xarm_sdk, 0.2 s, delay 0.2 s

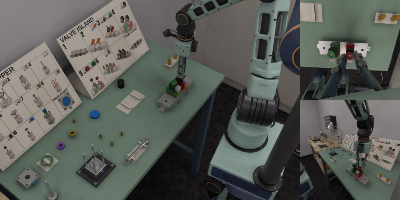R 371 -223 120, 0 0 -100, 17 -98 0, 24. Base. Camera 8 765 1115, 31 -59 -75, -89 -46 0
arm.set_servo_cartesian([370.8, -223.0, 119.9, -179.9, -0.2, 10.0])
arm.set_gripper_position(145)
base.move(0.0, 0.0, 0.0)

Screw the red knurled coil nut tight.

arm.set_servo_cartesian([370.8, -223.0, 119.9, -179.9, -0.2, -42.3])
arm.set_gripper_position(110)
base.move(-0.1, 0.0, 0.0)
